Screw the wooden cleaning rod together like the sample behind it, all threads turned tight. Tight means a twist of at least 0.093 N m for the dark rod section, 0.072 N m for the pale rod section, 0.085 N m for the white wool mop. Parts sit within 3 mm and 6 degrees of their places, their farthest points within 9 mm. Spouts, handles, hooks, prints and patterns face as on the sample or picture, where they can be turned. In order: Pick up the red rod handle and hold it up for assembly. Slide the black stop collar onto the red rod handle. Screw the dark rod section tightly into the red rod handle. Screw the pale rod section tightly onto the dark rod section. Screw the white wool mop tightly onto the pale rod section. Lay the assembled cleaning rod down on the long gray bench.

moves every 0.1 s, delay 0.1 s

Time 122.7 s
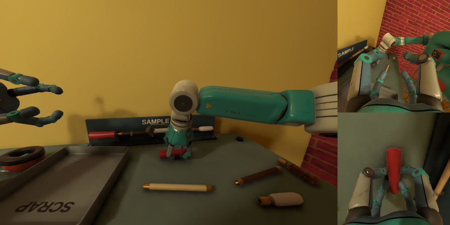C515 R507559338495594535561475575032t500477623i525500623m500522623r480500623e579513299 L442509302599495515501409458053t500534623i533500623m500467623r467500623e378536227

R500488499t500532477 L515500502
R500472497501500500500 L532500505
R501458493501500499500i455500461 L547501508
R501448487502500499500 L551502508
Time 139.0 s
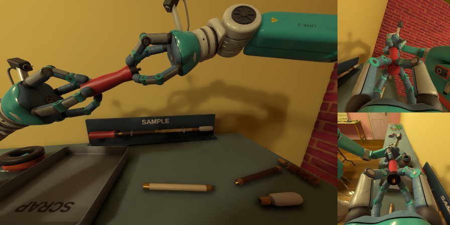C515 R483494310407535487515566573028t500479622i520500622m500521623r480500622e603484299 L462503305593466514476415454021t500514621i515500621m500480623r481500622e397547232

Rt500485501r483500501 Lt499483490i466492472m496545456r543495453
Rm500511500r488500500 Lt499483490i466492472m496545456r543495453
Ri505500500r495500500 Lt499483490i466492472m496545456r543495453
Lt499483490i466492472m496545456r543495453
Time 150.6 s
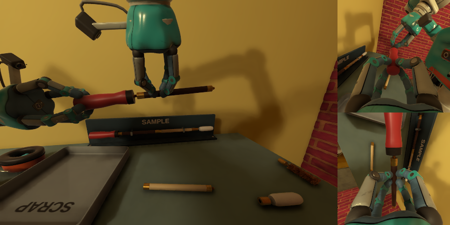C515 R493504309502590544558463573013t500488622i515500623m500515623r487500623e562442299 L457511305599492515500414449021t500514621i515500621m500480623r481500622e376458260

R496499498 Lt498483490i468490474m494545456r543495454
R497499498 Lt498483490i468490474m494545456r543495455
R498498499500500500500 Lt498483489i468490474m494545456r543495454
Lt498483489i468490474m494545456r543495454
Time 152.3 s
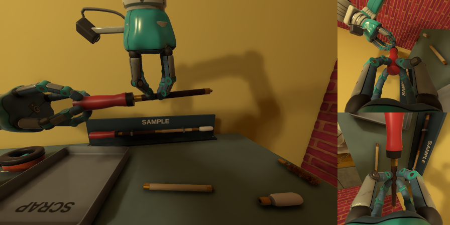C515 R492505309504594534559471575013t500489622i515500623m500515623r487500623e561445300 L457512304599492515517556419021t500514621i515500622m500480622r481500622e369468254

R500502499496499499500 L501499500557495508500t498483490i468490474m494544457r543495455
R500502499496499498500 L500499501557495508500t498483490i468490474m494544457r543495455e496513496
R501501498496500498500 L501498501557495508500t498483490i468490474m494544457r543495455
R501501498496500498500 L501498501557495508500t498483490i468490474m494544457r543495455
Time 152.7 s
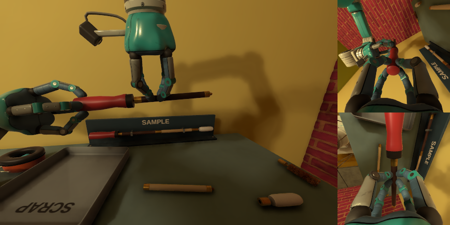C515 R492506309504596528559475576013t500489622i515500623m500515623r487500623e562446300 L457513304599491514510599490021t500514621i515500622m500480622r482500622e366475251

R500501499496499498500 L500499501556494509500t498483490i468490474m494545457r543495455
R500500499496499498500 L500498501556494508500t498483490i468490474m493545457r543495455e496511494
R500500499496499498500 L500497501557495508500t498483490i468490474m493545457r543495455
R501500499496499497500 L501497501557495508500t498483490i468490474m493545457r543495455
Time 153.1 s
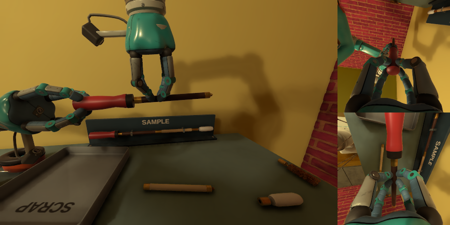C515 R492506309504597523560480578013t500489622i515500623m500515623r487500623e562447301 L457513305599491514497574567021t500514621i515500621m500480622r482500622e364480249

R500500499496499497500 L500497500556495508500t498483490i468490474m493545457r543495455
R500500499496499498500 L500497500556494508500t498483490i468490475m493545457r543495455
R501500499496500498500 L500496500557494508500t498483490i468490475m493545457r543495455e499514495
R501500499497500498500 L501496500557495508500t498483490i468490475m493545457r543495455
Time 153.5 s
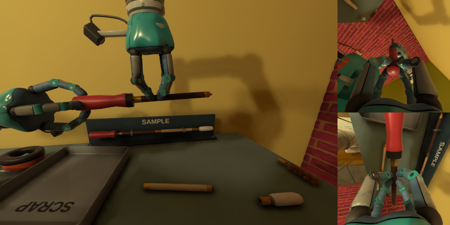C515 R492506309505598517559484579013t500489622i515500623m500515623r487500623e562448301 L457512305599491514486499599021t500514621i515500621m500480622r482500622e363487246

R500500499497500498500 L500497500557495508500t498483490i468490475m493545457r543495455
R500500499496500498500 L500497499556494508500t498483489i468490474m493545457r543495455
R500500499496500497500 L500496499557494508500t498483489i468490474m493545457r543495455
R501499499496500498500 L501497498556495508500t498483489i468490474m493545457r543495455e500518492
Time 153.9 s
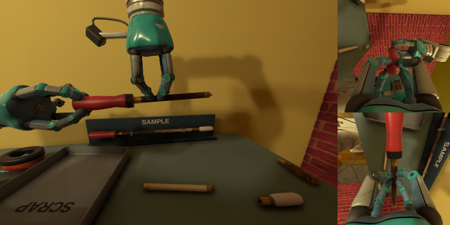C515 R492506309506599511560487579013t500489622i515500623m500515623r487500623e561449302 L457511306599492514485424563021t500514621i515500621m500480622r482500622e362494243

R501500499496500498500 L501497498556495507500t498483489i468490474m493545457r543495455
R501500500497500498500 L501497498556495507500t498483489i468490474m493545457r543495455
R500500499497500498500 L500498498557495508500t498483489i468490474m493545457r543495455e502520492
R500500499496500498500 L500498497557495508500t498483489i468490474m493545457r543495455
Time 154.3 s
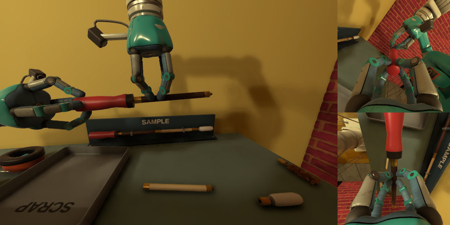C515 R492506310507600506560491580013t500489622i515500623m500515623r487500623e560450302 L457511305599492514494401484021t500514621i515500621m500480622r482500622e363502239

R501500499496500498500 L501498497557495508500t498483489i468490474m493545457r543495455
R501499500496499499500 L501498498556495507500t498483489i468490474m493545457r543495455e506523492
R500499500496500499500 L501499498556496507500t498483489i468490474m493545457r543494455e513534491
R500499499497500498500 L501499498557496508500t498483489i468490474m493544457r543494455e524552488
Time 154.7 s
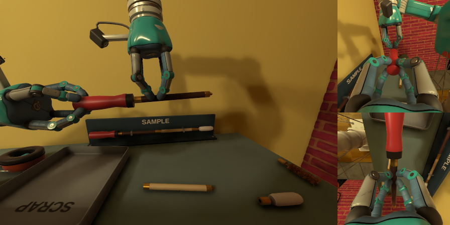C515 R492506310508600500560496580013t500489622i515500623m500515623r487500623e560452302 L457511304599492514508446416021t500514621i515500621m500480622r481500622e364511236

R500500499497500498500 L500500498557495508500t498483489i468490474m493544457r543494455e536563487
R500499499497500499500 L500500499548495506500t498483489i468490474m493544457r543494455e539554491
R501499500498500499500 L500499499534497504500t498483489i468490474m493544457r543494455e539542496
R501499500498499499500 L500499499526498504500t498483489i468490474m493544457r543494455e551543500
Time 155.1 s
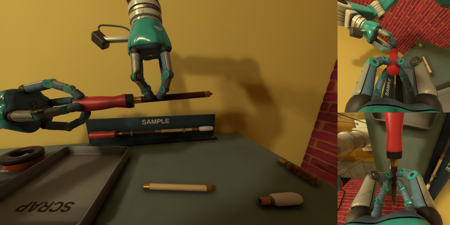C515 R492506310509599495561499579013t500489622i515500623m500515623r487500623e559453303 L457511304599491514516520403021t500514621i515500621m500480622r481500622e377533231

R502500499 L499500500516498503500t498483489i468490474m493544457r543494455e547534501
R504499499 Lt498483489i468490474m493544457r543494455
R505498499 Lt498482489i468490474m493544457r543494455
Lt498482489i468490474m493544457r543494455
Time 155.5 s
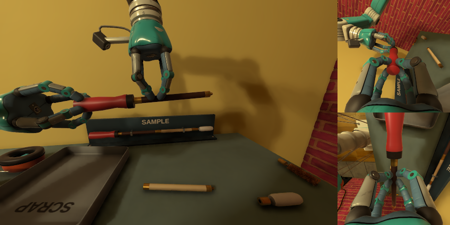C515 R492506310509599493561500580013t500489622i515500623m500515623r487500623e559453303 L458512304599492514517539409021t500514621i515500621m500480622r482500622e393546231

R503499500 Lt498482489i468490474m493544457r543494455
Lt498482489i468490474m493544457r543494455
Lt498482489i468490474m493544457r543494455
Rt500525480i462500465m500462465r535500466 Lt498482489i468490474m493544457r543494455
R503498499t500504494i485500488m500485488r513500489 Lt498482489i468490474m493544457r543494455
Rt500481501i514500499m500514499r484500499 Lt498482489i468490474m493544457r543494455
Rt500474502i522500500m500522500r476500501 Lt498482489i468490474m493544457r543494455
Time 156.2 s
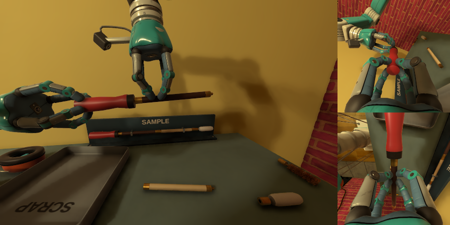C515 R492506310509599493561500580013t500488621i515500623m500515623r487500623e559453303 L458512304599492514517539409021t500514621i515500621m500480622r482500622e394546231

R502497500t500472502i525500501m500526501r473500501 Lt498482489i468490474m493544457r543494455
R501495500t500487501i516500501m500516501r484500501 Lt498482489i468490474m493544457r543494455
R502489500t500497500i506500500m500506500r494500500 L501498499495501499500t498482489i468490474m493544457r543494455
R505482501t500502500r500500501 L501498499488501497500t498482489i468490474m493544457r543494455
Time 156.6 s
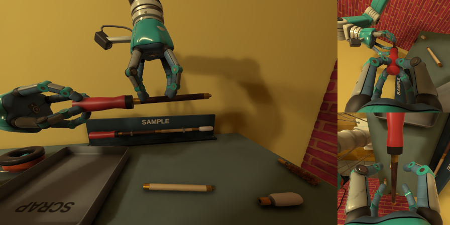C515 R493505310510599493560499580063t500461623i537500623m500537623r463500623e559453303 L457512304599492515517538409021t500514621i515500621m500480622r482500622e393546231

R508477502500498503500t500502500i499500500m500499500r501500500 L500498499473502495500t498482489i468490474m493544458r543494455
R511474503499495508500 L500498499456504493500t498482489i468490474m493544458r543494455
R514476503498493512500r501500500 L500498499447504492500t498482489i468490474m493544458r543494455
R516479503498491514500 L500498499444504492500t498482489i468490474m493544458r543494455
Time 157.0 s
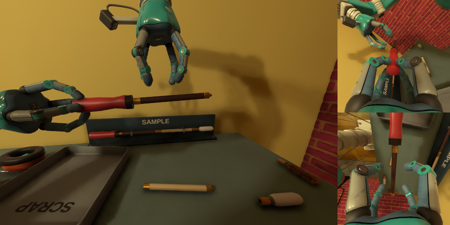C515 R496497311505600493557503582061t500463623i537500623m500537623r463500623e565450302 L457511304599492514514499401021t500514621i515500621m500480622r482500622e389544231

R518483503498490516500 L500498499442505491500t498482489i468490474m493544458r543494455
R520486503499489517500 L501497499441505491500t498482489i468490474m493544458r543494455
R522490503500489518500 L501498499442504491500t498482489i468490474m493544458r543494455
R522493503500488519500 L500498499442504491500t498482489i468490474m493544458r543494455
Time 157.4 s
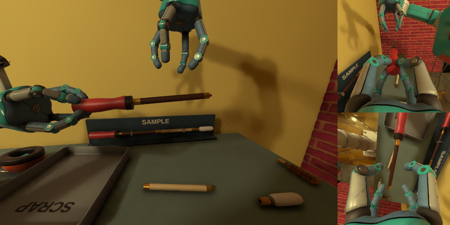C515 R503489313483598490542516589060t500463623i537500623m500537623r463500623e581452302 L457511304599492514503424435021t500514621i515500621m500480622r482500622e381537231

R522496502501488519500e544518491 L500498499442504491500t498482489i468490474m493544458r543494455
R521498502502489519500 L500498499442504492500t498482489i468490474m493544458r543494455
R521500502503490520500 L500498499442504492500t498482489i468490474m493544458r543494455
R521502502504490520500 L500497499442504492500t498482489i468490474m493544458r543494455
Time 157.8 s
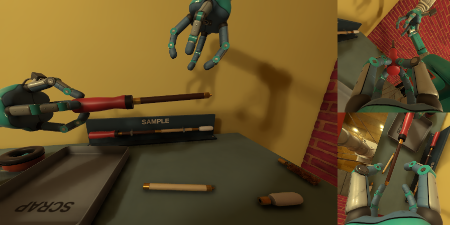C515 R512487314458590487520523595060t500463623i537500623m500537623r463500623e600460298 L457511304599493514491402516021t500514621i515500621m500480622r482500622e373528232

R521504502505490520500 L500498499442503491500t498482489i468490474m493544458r543494455e484473504
R519505502506490520500 L500498499442503491500t498482489i468490474m493544458r543494455
R518506501506491520500 L500498499442504492500t498482489i468490474m493544458r543494455
R519508501507492521500 L500498499442504492500t498482489i468490474m493544458r543494455
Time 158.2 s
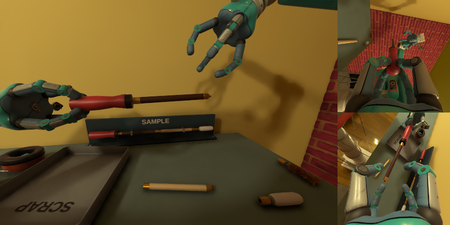C515 R520489315435575485500519598060t500463623i537500623m500537623r463500623e616471291 L457511304599494514484450585021t500514621i515500621m500480622r482500622e367517234

R519509501508492521500 L500498500442503492500t498482489i468490474m493544458r543494455
R518510501509493520500 L500497499442503491500t498482489i468490474m493544458r543494455
R516512501509494520500 L500497499442503491500t498482489i468490474m493544458r543494455
R515513501509495520500 L500498499442503492500t498482489i468490474m493544458r543494455
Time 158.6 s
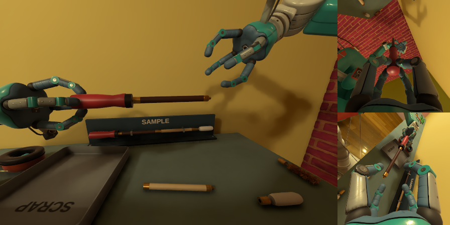C515 R528493316417554485485505599060t500463623i537500623m500537623r463500623e627483281 L457511304599495514489534593021t500514621i515500621m500480622r481500622e363507237

R514515500509496520500 L500498500442503492500t498482489i468490474m493544458r543494455
R513517500510496520500e504545480 L500498499442503491500t498482489i468490474m493544458r543494455
R509520499510497519500e495556481 L500498499442503491500t498482489i468490474m493544458r543494455
R505522498510498518500e486563481 L499498499442503492500t498482489i468490474m493544458r543494455
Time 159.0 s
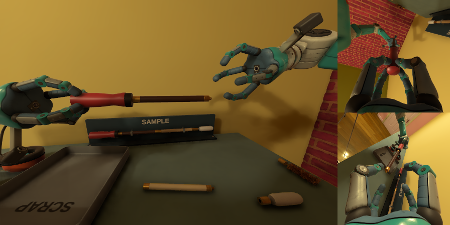C515 R534499317406529485480485597060t500463623i537500623m500537623r463500623e631500272 L457511304599495514500594534021t500514621i515500621m500480622r481500622e361497239

R498522498509499517500e475565483 L499498500443503492500t498482489i468490474m493544458r543494455
R490519497508500515500e460568484 L500498499443502492500t498482489i468490474m493544458r543494455
R486514497507500511500e455559487 L500498499442502491500t498482489i468490474m493544458r543494455
R487509497505500507500e460542491 L500498499442502491500t498482489i468490474m493544458r543494455
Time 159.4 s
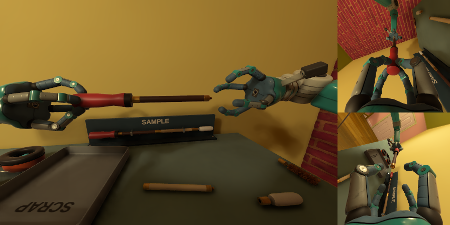C515 R533508316401507486484468593060t500463623i537500623m500537623r463500623e620528265 L456511304599496515510586451021t500514621i515500621m500480622r481500622e361488242

R490504497502500504500e473525494 L500498499442503491500t498482489i468490474m493544458r543494455
R495501498501500502500e484514497 L500498499442503491500t498482489i468490474m493544458r543494455
R498500499e492506498 L500498500442502492500t498482489i468490474m493544458r543494455
Re498502499 L500498500442502492500t498482489i468490474m493544458r543494455
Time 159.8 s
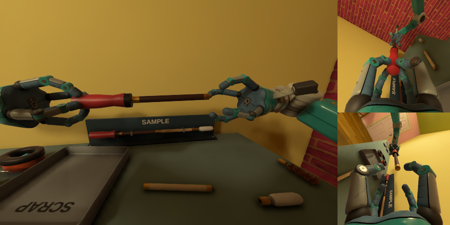C515 R529511316401500486487462592060t500463623i537500623m500537623r463500623e608541262 L456511304599497514515516402021t500514621i515500621m500480622r481500622e362481245

L500498499451502493500t498482489i468490474m493544458r543494455
Re501499501 L501499499464501494500t498482489i468490474m493544458r543494455e504487506
L501498499472501495500t498482489i468490474m493544458r543494455e506483508
L501498499476501496500t498482489i468490474m493544458r543494455e510478512
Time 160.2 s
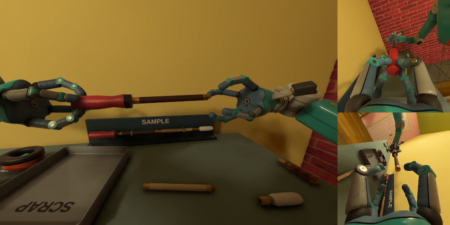C515 R529511316401500486487462592060t500463623i537500623m500537623r463500623e607541262 L456511305599498515511447416021t500514621i515500621m500480622r481500622e364474248

L501498499481501497500t498482489i468490474m493544458r543494455e511475512
L500498500487500498500t498482489i468490474m493544458r543494455e512478512
L500499500494500499500t498482489i468490474m493544458r543494455
Lt498482489i468490474m493544458r543494455
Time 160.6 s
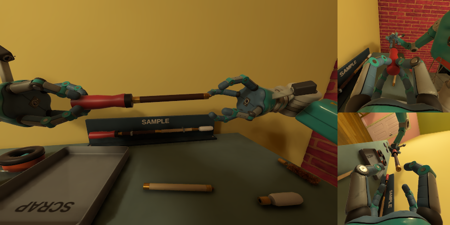C515 R529511316401500486487462592060t500463623i537500623m500537623r463500623e607541262 L456511305599498514508425435021t500514621i515500621m500480622r481500622e368464253

Lt498482489i468490474m493544458r543494455
Lt498482488i468490474m493544458r543494455
R500498499t500505500i496500500m500496500r505500500 Lt498482488i468490474m493544458r543494455
R497496499t500512500i489500500m500489500r512500500 Lt498482488i468490474m493544458r543494455
R492493498i489500500m500489500r512500500 Lt498482489i468490474m493544458r543494455
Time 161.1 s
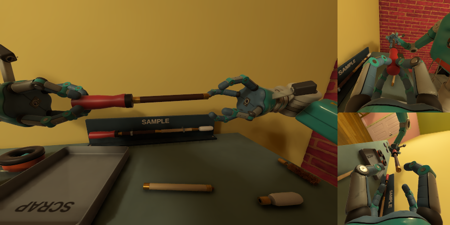C515 R529511316401500486487462592059t500464623i536500623m500536623r464500623e607541262 L456511305599498514508424436021t500514621i515500621m500480622r481500622e369464254

R485492497t500502500i495500500m500495500r502500499 Lt498482489i468490474m493544458r543494455
R480492496t500510496i485500495m500485495r516500494 Lt498482489i468490474m493544458r543494455
R479494496t500503500i497500500m500497500r503500500 Lt498482489i468490474m493544458r543494455
R481496497t500510497i487500495m500486495r515500495 Lt498482489i468490474m493544458r543494455
